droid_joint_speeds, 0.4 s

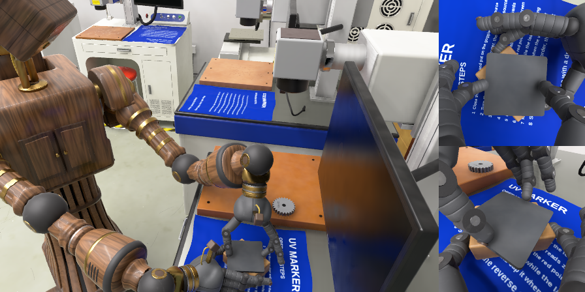R joints 69 -22 20 60 -64 2, 736 239 -6, 11 93 -34, 99 -7 13, 98, tips 0 -60 145, 23 91 138, 0 56 147, -23 91 138. L joints 57 12 73 -149 111 -123, 735 260 26, 32 -33 -89, -66 -75 4, 69, tips 0 47 145, 23 -77 145, 0 -39 141, -23 -78 145. Torso joints 527. Camera 1080 -114 702, -64 51 -58, 62 79 1

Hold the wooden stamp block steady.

[0.00, 0.00, -0.01, 0.00, 0.00, 0.00, 0.34, 0.000, 0.000, 0.000, 0.000, 0.000, 0.000, 0.000, 0.000, 0.000, 0.000, 0.000, 0.000, 0.00, 0.00, 0.00, 0.00, 0.00, 0.00, 0.41, 0.000, 0.047, 0.004, 0.000, 0.000, 0.000, 0.000, -0.057, 0.021, 0.000, 0.000, 0.000, 0.000]
